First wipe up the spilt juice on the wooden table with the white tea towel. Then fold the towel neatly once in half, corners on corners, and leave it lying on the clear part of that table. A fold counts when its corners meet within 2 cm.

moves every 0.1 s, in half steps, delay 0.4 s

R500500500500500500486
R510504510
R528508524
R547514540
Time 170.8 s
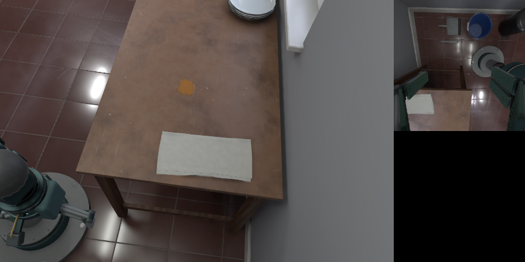C559 R422697302500600500401500512164e322518360

R563518555
R572522564502498499500
R576522566
R576522566503498498500
R576522566
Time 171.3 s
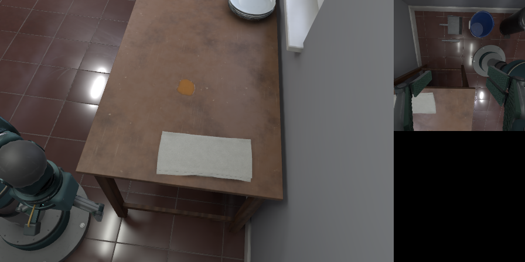C559 R429699309499600499401500512150e326518359

R577522567
R577522567
R576522566503498498500
R577522565
R577522565505498496500
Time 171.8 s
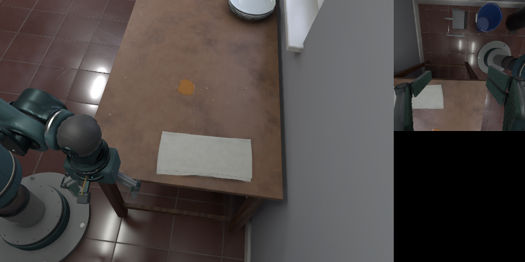C559 R450705327499600498401499511150e343522358

R579522566
R577522567503498498500
R576522566
R576522566
R577524565503498498500
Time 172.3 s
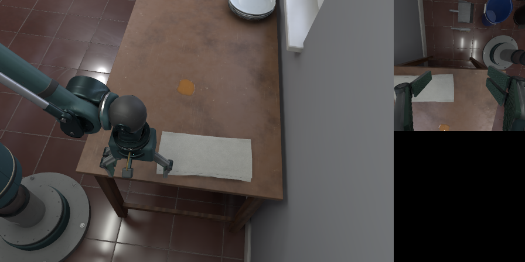C559 R471711345499600498400499510150e361528361

R577528565
R575530564
R575536564
R572542561503498498500
R570550558
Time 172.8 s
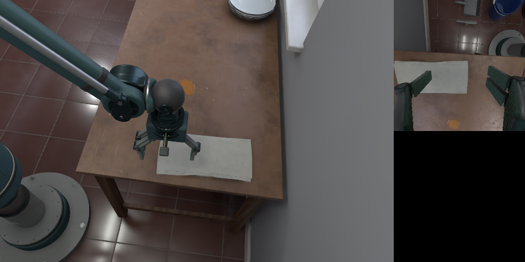C559 R492718363499600498400499509150e379536367

R566556556
R560566551
R553570545
R542562536
R529548523
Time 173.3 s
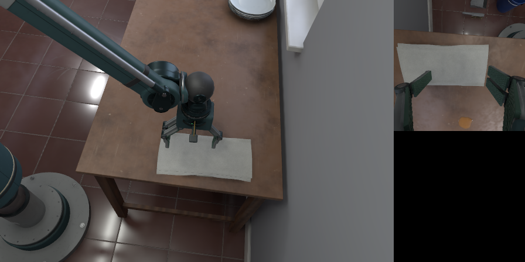C559 R511730380498600499400498508150e397548374

R516528511
hold
hold
hold
R501500502
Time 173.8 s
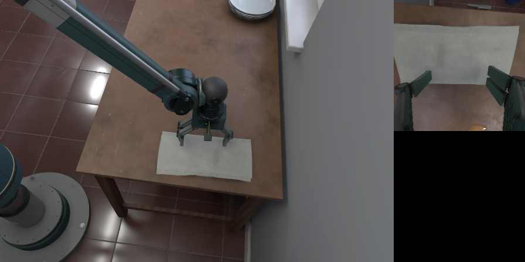C559 R523746390499600499400499508150e412563380

R501502502
R503506500
R504510499502500499500
R507510500
R507510500
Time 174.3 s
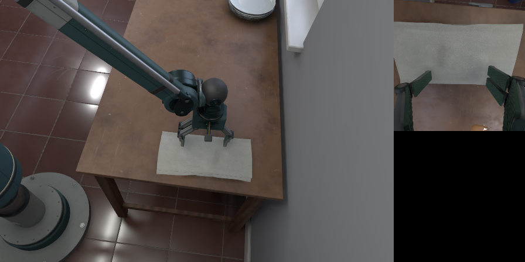C559 R523746390500600500400500508150e413564380

R506510501
R506510501
R506508501
R504508499
R504510499
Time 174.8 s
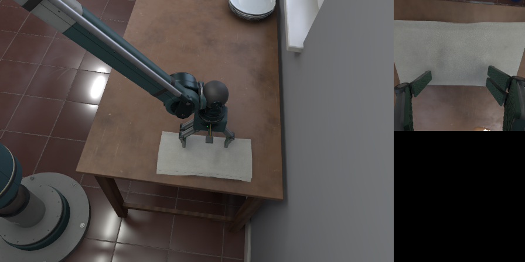C559 R524749390500600500400500508150e415565380

R504510499
R503510500
R500510500
R500510500
R500510500
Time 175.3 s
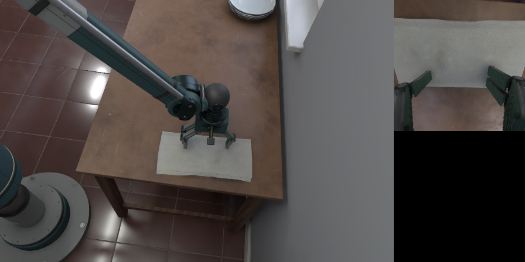C559 R526751390500600500400500508150e417568380

R500510500
R500500500
hold
hold
hold
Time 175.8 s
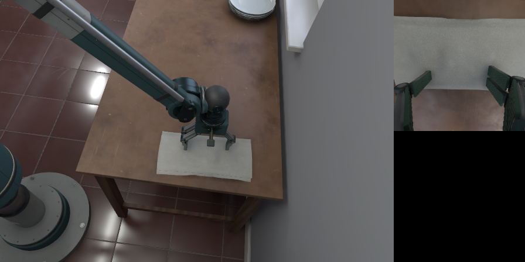C559 R526754390500600500400500508150e418569380

hold
hold
hold
R496504511
R490506527
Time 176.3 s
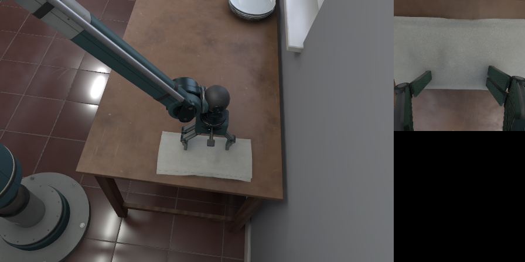C559 R526754390500600500400500508150e418569380

R483506547
R476506565
R469506580
R467506587
R466504592502500499500
